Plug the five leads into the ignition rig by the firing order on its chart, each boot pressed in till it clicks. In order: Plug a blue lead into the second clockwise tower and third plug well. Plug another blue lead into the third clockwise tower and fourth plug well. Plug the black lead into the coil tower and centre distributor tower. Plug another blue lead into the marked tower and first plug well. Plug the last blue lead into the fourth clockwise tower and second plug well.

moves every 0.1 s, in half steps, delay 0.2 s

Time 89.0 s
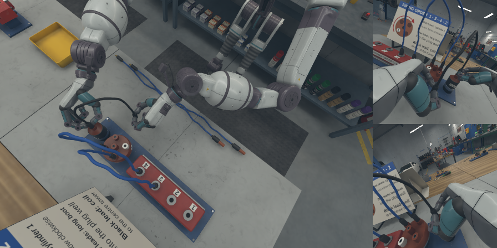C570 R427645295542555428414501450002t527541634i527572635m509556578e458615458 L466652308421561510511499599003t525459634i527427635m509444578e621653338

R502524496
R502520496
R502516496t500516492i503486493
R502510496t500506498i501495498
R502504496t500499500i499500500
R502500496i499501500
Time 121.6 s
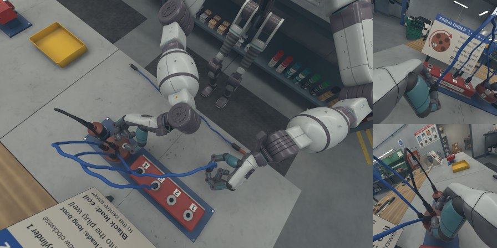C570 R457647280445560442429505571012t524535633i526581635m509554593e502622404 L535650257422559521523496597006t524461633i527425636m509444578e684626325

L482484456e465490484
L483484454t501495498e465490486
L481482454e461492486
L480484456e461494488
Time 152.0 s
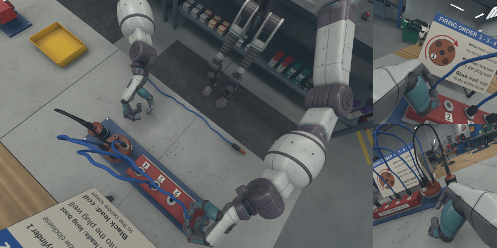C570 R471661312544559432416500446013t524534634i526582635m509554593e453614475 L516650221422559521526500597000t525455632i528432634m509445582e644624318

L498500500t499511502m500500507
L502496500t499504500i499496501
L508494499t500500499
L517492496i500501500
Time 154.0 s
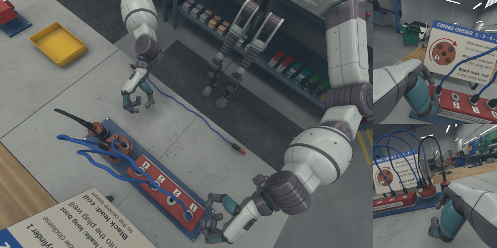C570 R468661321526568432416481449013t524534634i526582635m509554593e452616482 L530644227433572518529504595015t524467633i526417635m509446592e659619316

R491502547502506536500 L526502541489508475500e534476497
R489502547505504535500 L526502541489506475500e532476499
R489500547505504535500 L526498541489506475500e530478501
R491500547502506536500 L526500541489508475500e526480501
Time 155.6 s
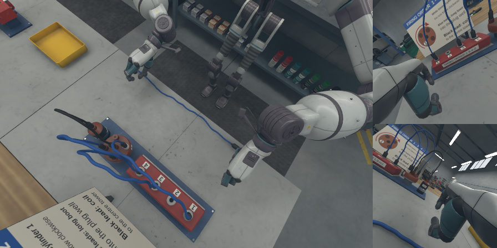C570 R456662360460586468443450435013t524534634i526582635m509554593e448606500 L556652261502599488552509585015t524467633i526417635m509446592e681607317

R488502535538506502500 L526522541489506475500
R488502535538506504500 L528524541489506475500
R489502533538506504500 L526524541489506475500
R489502533538506504500e495470473 L526526543489506475500
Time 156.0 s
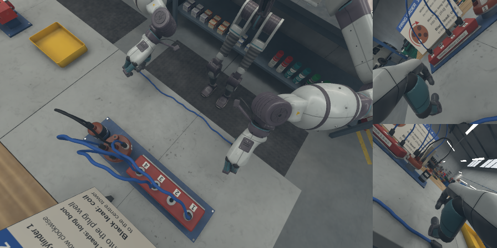C570 R453663369458590493442467426013t524534634i526582635m509554593e447600498 L563657269519596479557507582015t524467633i526417635m509446592e682606318

R487502533538504504500 L524526543489506475500
R487504533536506504500 L526524541489504475500
R489504533536506504500 L524524541489504475500
R489504531534506503500 L522524536489504475500e490502497
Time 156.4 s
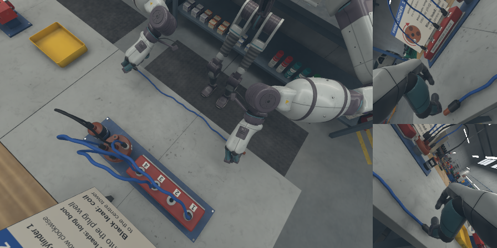C570 R451663378455588519440486422013t524534634i526582635m509554593e447596493 L569661278534589469562504579015t524467633i526417635m509446592e682608318

R492504521526504503500 L517518528492504481500
R495502514516502504500 L512510517495502487500
R497500506508502503500 L505506509
hold
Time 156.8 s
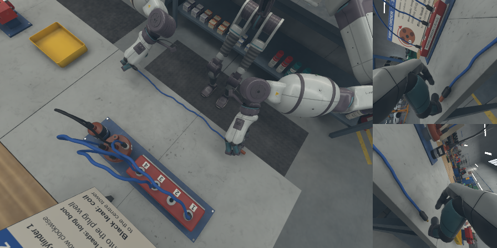C570 R449664384454582535438499422013t524534634i526582635m509554593e447594489 L574665283545581462564500577015t524467633i526417635m509446592e681608318

hold
L500500500
R500502500
R500508500 L502506500
R500516502500498500500 L502516498500498500500
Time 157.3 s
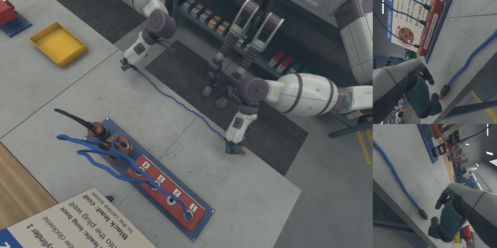C570 R449664384454581537437500422013t524534634i526582635m509554593e447594488 L574665284545581462564500577015t524467633i526417635m509446592e680609318

R500528502 L502530496500496500500
R500536502500498500500 L500538496500494500500
R500536500 L500538498
R502532500e500508496 L500530500
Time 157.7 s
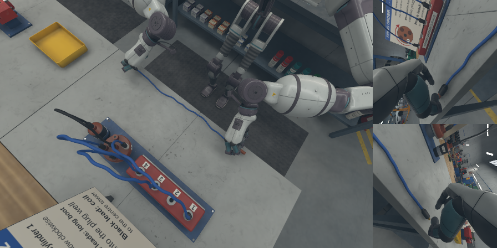C570 R449667384454581537438500422013t524534634i526582635m509554593e447595489 L574668284546581463563500578015t524467633i526417635m509446592e680610318

R502526500 L502526500
R500522500 L502524500
R500516500 L500516498e498500500
R500512502 L500514500
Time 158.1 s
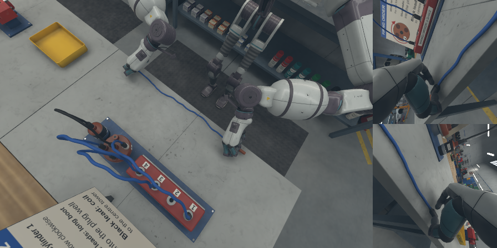C570 R449674384454581537438500421013t524534634i526582635m509554593e447598488 L574675283547581464561500579015t524467633i526417635m509446592e679613318

Li500499501
hold
R498510500 Li500499501
Ri500499501
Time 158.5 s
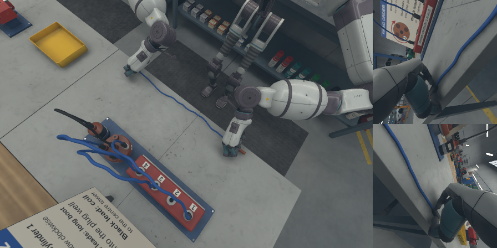C570 R449675384453581536438499421013t524535633i526583635m509554593e447599488 L574676283546581463561501579015t524467633i526417634m509446592e679613318

R498508500i500499501 Lt500501501
R498506500 L498508500i499498502
R500504500t500502500i500499501 L500504500t500499501i500500502
R500502502t500505500i500496501 L500504500t500496500i500504501
Ri500495501 Lt500495500
Ri501495500 Li500505500
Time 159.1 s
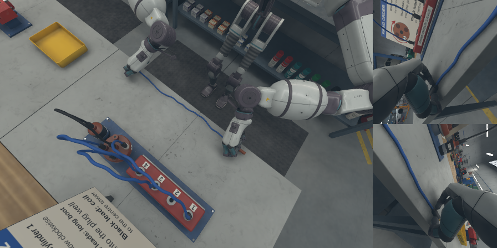C570 R449675384453581536438499421012t524535633i526582635m509554593e447599488 L574676283546581464561501579015t524467633i526417635m509446592e679613318

Ri501495500 Li500505500
Rt500501500i501495500 Li500505500
R500504500t500502500i500495500 Lt500499500i500505500
Rt500503500i500495500 Lt500498500
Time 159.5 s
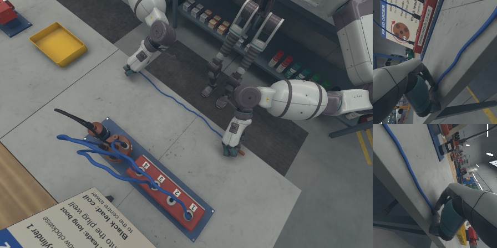C570 R449675384454581536438499421006t524539634i527576635m509554593e447599488 L574676283546581464561501579008t524462633i526422635m509446592e679613318

Rt500500499i500499499 Lt500500499i500501500
Rt501504498i501496498m500500498 Lt501496498i501505498m500500498
Rt501509495i501492495m500499496 Lt502491496i502509496m500501496
Rt502512495i502489495 Lt502490495i502511495
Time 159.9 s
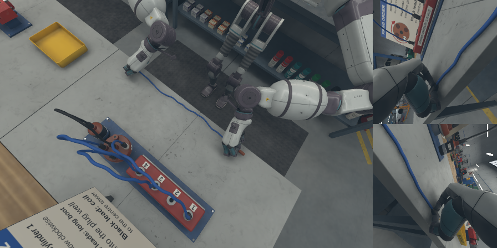C570 R449675384454581536438500421004t524540634i527573635m509554593e447599488 L574676283546581464561500579007t524462633i526423635m509446592e679613318

Rm500500496 Lt501489496i502511496m500500496
Rt501512495i502488495m500500496 Lm500500496
Rm500500496 Lm500500496
Rm500500496 Lm500500496
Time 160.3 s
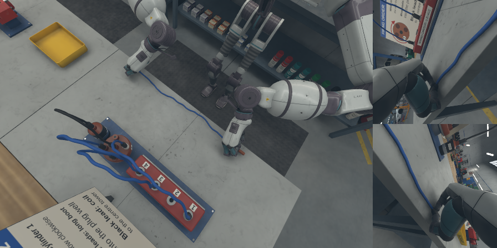C570 R449675384454581536438500421002t524541633i527573635m509554588e447599488 L574676283546581464562500579005t524460632i527425634m509446588e679613318

Rm500500496 Li502512495m500500496
hold
Rm500500497 L500502502504500502500m500500497
L498496504507500509500
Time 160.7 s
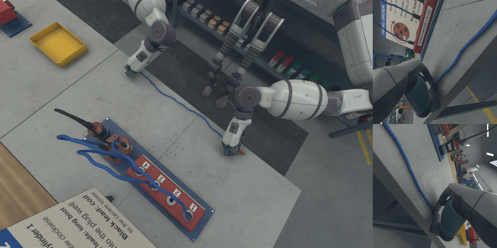C570 R449675384454581536438500421002t524541633i527572635m509554583e447599488 L574676283546581464562500579004t524460633i527425635m509446582e679613318

R500502502t502512494m500501498 L496488504514500518500m500499498
R500500502 L493478505520500524500t501493497i502508496m500499498
R500498502 L491472507523500529500t501494498i501507497m500499498
R500496502t502511495i502490495m500502499 L491470507523500530500t501493497i501508496m500499499
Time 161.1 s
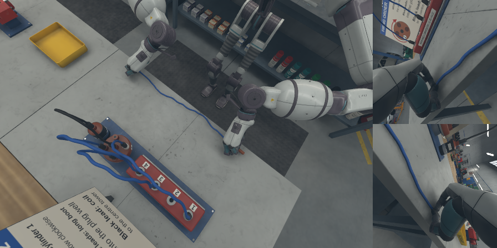C570 R449675384454581536438500421002t524541633i527572635m509554580e447599488 L573675284539587470561500579005t524460633i527425635m509445580e682612319

R500496500t501507497i501494497m500502498 L491470507523500530500t501492496i501509495e545474511
R500496500t501505498i501495498m500501499 L491472507525500531500t501490496i502510495
L489470509525500531500t501489495i502511494
R500498500 L485470513525500533500
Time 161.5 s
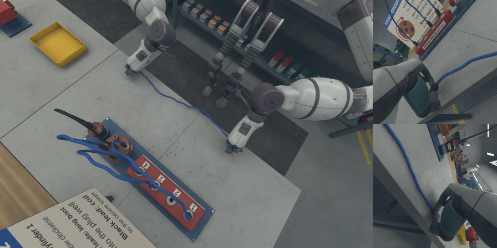C570 R449674384454581536438500421003t524541633i527572635m509556578e447598488 L570668287517598487561500579005t524460633i527425635m509444578e692607321

L482466514525500533500
L482466516525502531500
L480466516525502531500
L478468516525500533500
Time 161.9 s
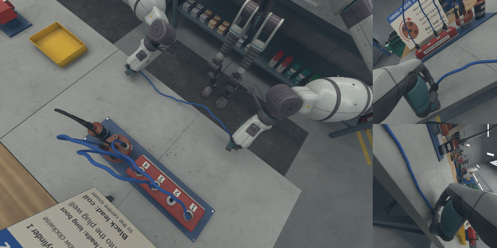C570 R449674384454581536438500421003t524541633i527572635m509556578e447598488 L565662290495600504562500579005t524460633i527425635m509444578e699605324

R500500500500502500500 L478468518525500533500
L476470522525500533500
R500496498 L471470523525500531500e515494508
R500496500 L467472527525502531500e510496505
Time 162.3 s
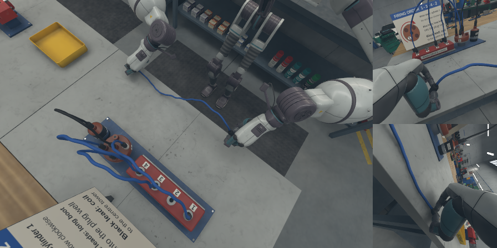C570 R449674384454581537438500422003t524541633i527572635m509556578e447598488 L560655294476595519562500578005t524460633i527425635m509444578e703604326

R500494500 L465470527525502533500
R500496500500500498500 L465476529525500531500
R498494498496502496500 L467476527523500529500
R498494498491502491500 L469478527519500526500t502491497i502510495
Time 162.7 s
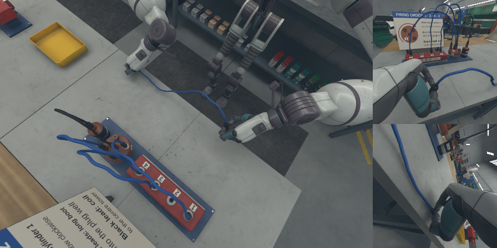C570 R449673384454581537438500422003t524541633i527572635m509556578e447598488 L552648301454581537563500578005t524460633i527425635m509444578e705604327

R500496500486500482500 L472480521518500524500t502490496i502511494
R500496500481500474500 L472482519516502520500t502494498i502508496
R498496500477500471500t501506497i501494497e498494558 L474484517512502517500t501495498i501506497
R498496498475500469500t501507497i501493497 L476486516513500515500t501496499i501505498
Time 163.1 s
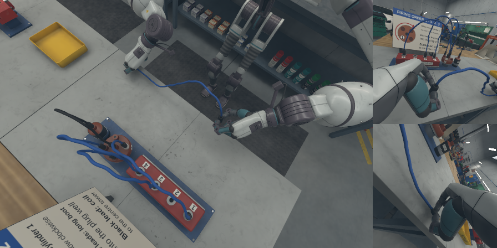C570 R449672384462587531437500422003t524541633i527572635m509556578e447597492 L546643306443568546563500578005t524460633i527425635m509444578e705606328

R500496496475500469500t501509496i501492496 L476488516513500515500
R500496496475500469500t501510496i502491495 L476486516513500515500
R498496496475500469500t501511495i502490494 L474488515513500515500
R499494494475500469500t501512495i502489494 L475486513511500513500e486510497
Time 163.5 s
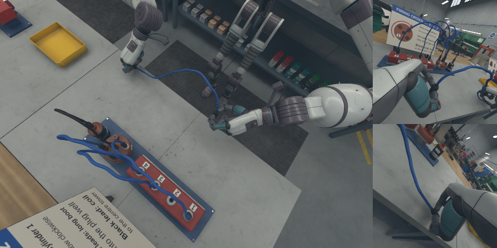C570 R450672382484598513437500422003t524541633i527572635m509556578e447597507 L539639310436555553563500577006t524461633i527425635m509444578e703610327

R499492488473500469500 L473490509509500511500e484508494
R502488480473500469500 L474490503505500509500e481510494
R502488476475500467500t502512494 L474494499504500504500
R503484472475500467500 L472492497502500502500
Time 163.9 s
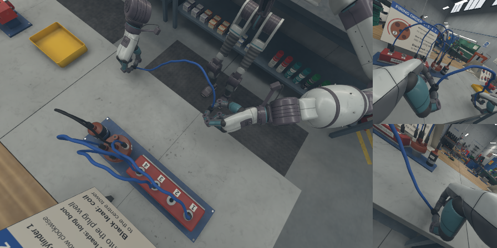C570 R451670379503600497437500422003t524541633i527572635m509556578e448597514 L534636312432547556563500577006t524461633i527425635m509444578e700611327

R503486472475502469500 L472494497502500502500
R505486470475502469500e503504514 L472494495
R504476462473500469500e500502502 L471496491
R507466452473500469500e499504494 L467500487498500498500
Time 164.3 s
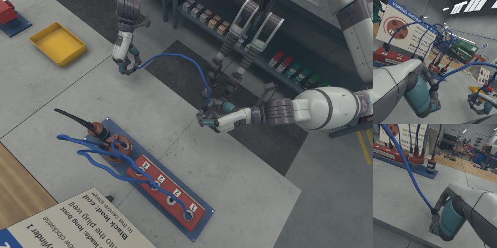C570 R452667373525595480437501423003t524541633i527572635m509556578e449598518 L529635312431545557563500577006t524461633i527425635m509444578e695614325

R508458443475500469500 L466504476495498493500
R509450435475500471500t501511495i502490494 L465502472493498491500i501506497
R511448431475500471500i502489494 L463508472493500491500t501494498i501507496
R513444429477502471500t501512495 L458512474493500491500t501493497i501508495
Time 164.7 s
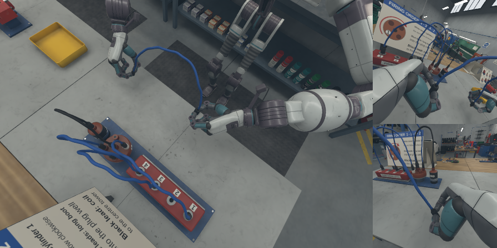C570 R455657360547580463437500422003t524541633i527572635m509556578e448599515 L521635307432549555563500578006t524461633i527425635m509444578e686617322

R511440431481502474500 L456518473491498491500t501494498i501507497
R511440433482500478500t502511495i502490494 L458520476491498491500t501493497i501508496e449498487
R509454449486500484500t502509496i502491495 L468518483493500491500t501491497i502509496
R507470467491502491500t501508496i501493496 L479512490t501490497i502510495
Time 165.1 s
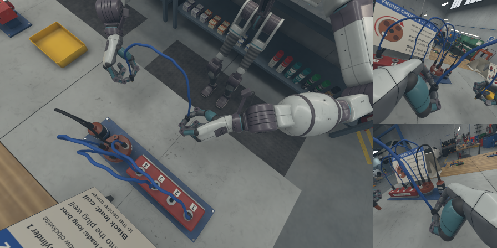C570 R458644344560564452437501422003t524541633i527572635m509556578e448603506 L512639302436556552563500577006t524461633i527425635m509444578e675618319

R503486486494502495500t501507497i501494497 Lt501491497i502509495
R502492496t501505498i501495498 L498500500498498500500t501496499i501506497
Li501505497
hold
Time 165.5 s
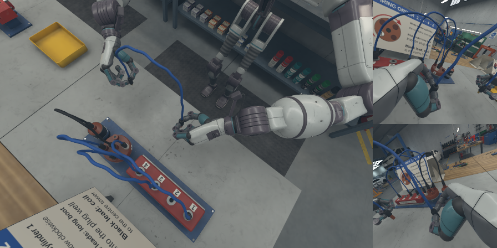C570 R459640340563559449437500423003t524541633i527572635m509556578e448604503 L509641300437558551563500577005t524461633i527425635m509444578e672618318

Ri501495497
hold
hold
hold
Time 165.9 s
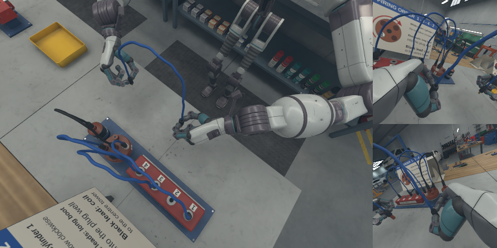C570 R459640340563559449437500423003t525541633i527572635m509556578e448604503 L509641300437559551563500578006t524461633i527425635m509444578e672618318

R499500494500504500500 L501500494
R497500486500510500500 L503502488500498498500
R498500476502520500500e495484485 L504506478500496498500
R497500470502528500500e498494482 L507508473500494500500
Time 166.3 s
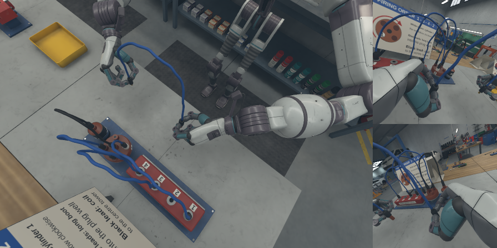C570 R459640339562558447435500424003t525541633i527572635m509556578e448604503 L509641300437559551563500578006t524461633i527425635m509444578e672618318

R498502462500532500500t500507497i501494497e503518474 L509508467500492500500
R496500457500534502500t500508496i501493496e507540467 L510506465500492500500
R495500455500538502500t501509496i502491496e512554459 L508510463500492498500
R493500455500540500500t501510495i502490495e515556453 L508510463500492498500
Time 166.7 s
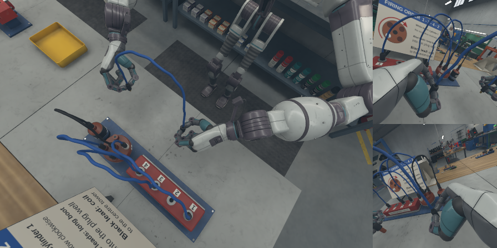C570 R458640330549559435420501440003t524541633i527572635m509556578e448606496 L511643292435559548559500581006t524461633i527425635m509444578e672618318

R495500455500538500500t501512495i502489495e518552446 L508508463498492500500
R496502455500538502500i501489494e520548438 L508510463498492500500
R497500453500538502500e521542432 L508508463500490498500
R495500453500540502500t502512494e524538424 L508510463500490498500
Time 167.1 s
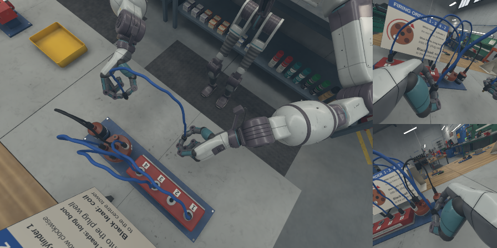C570 R455640321530559425407501464003t524541633i527572635m509556578e452616486 L512645284433560544554500584006t525461633i527425635m509444578e672618318

R495502453500540500500e526534420 L510510463500492498500
R497502451500538500500e529526416 L510508463498492500500
R497502451500538502500e531522411 L508510463498492500500
R495500453500540502500e536518407 L508510465500492500500
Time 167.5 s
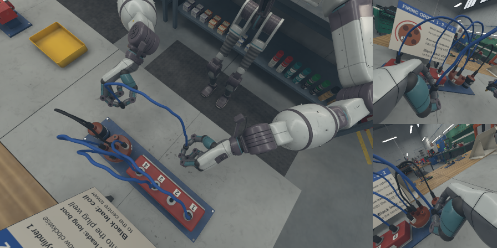C570 R454640312511558420401502487003t524541633i527572635m509556578e455621474 L514646277431560540549499587006t525461633i527425635m509444578e672618318

R497500453500538502500e538512407 L508508465500492498500
R496500455502536500500 L508506465500492498500
R497502466502528500500 L507506475500492500500
R498500476502520502500 L504504482
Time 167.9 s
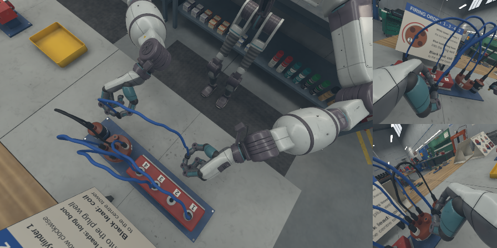C570 R452640302490558419401501513003t524541633i527572635m509556578e462625456 L516648269429561536544498590006t525461633i527425635m509444578e671618318

R499500490500512502500t502511495 L503502492498498500500
Rt502510496i502490495
Rt501506497i501494496
R500500500t501505498i501495497
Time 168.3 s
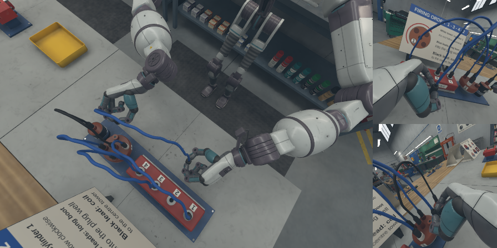C570 R451640298480558421403501525003t524541633i527572635m509556578e467625445 L516649266428561534542499591006t525461633i527425635m509444578e671618318

hold
L500500498
hold
hold
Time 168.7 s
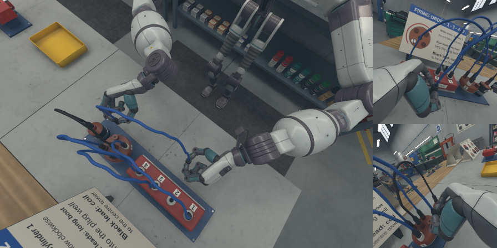C570 R451640298480558421403501525003t524541633i527572635m509556578e467626445 L516649266428561534542499591006t525461633i527425635m509444578e671618318

hold
hold
hold
hold
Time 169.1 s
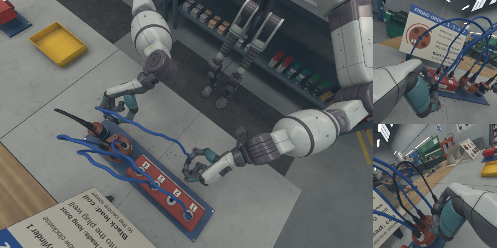C570 R451640298480558421403501525003t524541633i527572635m509556578e467626445 L516649266428561534542499591006t525461633i527425635m509444578e671618318

R497502494
R495502485
R492504475
R489504467498500498500e511492475
R488506461
R488506463498500500500t500507497i501494497
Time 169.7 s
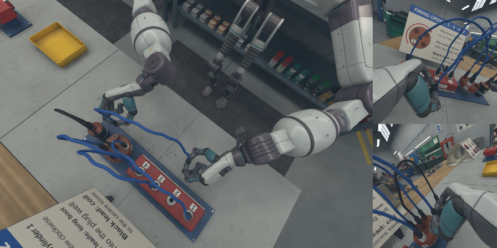C570 R450641294480558421403501525003t524541633i527572635m509556578e469625441 L516649266428561534542499591006t525461633i527425635m509444578e671618318

R493512473t501508496i502492496
R495512485t501509496i502491496
R499514494t501508497i501492496
R500514498t501505498i501495497
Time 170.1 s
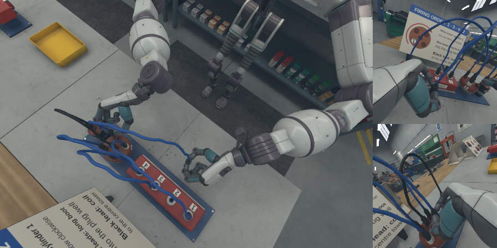C570 R448642288481558421403502525003t524541633i527572635m509556578e472625436 L516650266428561534542499591006t525461633i527425635m509444578e671618318

R500514500i501495497
R500512500
R500510500
R500506500
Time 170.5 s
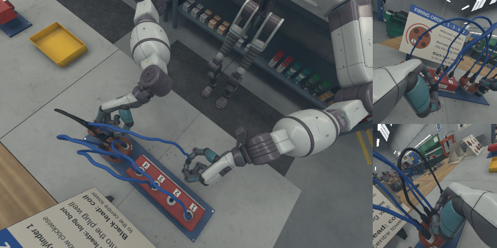C570 R447645287480558421403502525003t524541633i527572635m509556578e473626436 L516649266428561534542499591006t525461633i527425635m509444578e671618318

hold
Rt501507497i501493497
Rt501509496i501492496
Rt501510496i501491496
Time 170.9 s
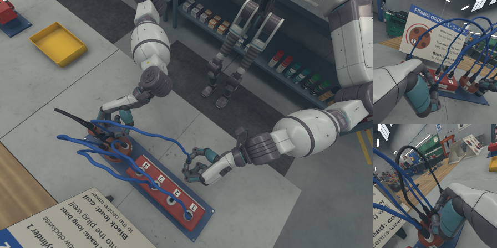C570 R447646287480557421403502525003t525541633i528572635m509556578e473627436 L516649266428561534542499591006t525461633i527425635m509444578e671618318

R500504500t501513494i502488494
R500508500t502519490i503483490m500500501
R500512498i503482490e500498500
R500514498t502520490i502482489
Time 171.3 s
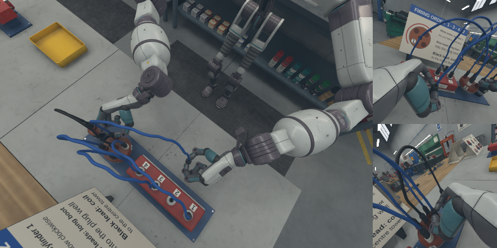C570 R447646287480557421403502525003t525541633i527572635m509556578e473627436 L516649266428561534542499591006t525461633i527425635m509444578e671618318

R496514500i500482489
R496518500m500500499
R498514498
R498516498
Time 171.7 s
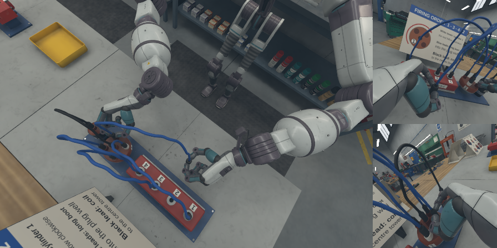C570 R448648287480557420403502525002t525541633i530571635m509556579e473627436 L516649266428561534542499591006t525461633i527425635m509444578e671618318

R498518498
R498520498
R498522498
R498524498
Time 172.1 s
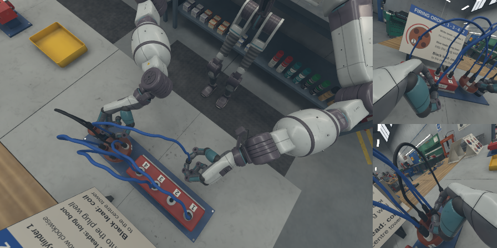C570 R448648287480557420403502525003t525541633i529572635m509556578e473627436 L516649266428561534542499591006t525461633i527425635m509444578e671618318

R498526496
R498526496
R498522496
R498520496
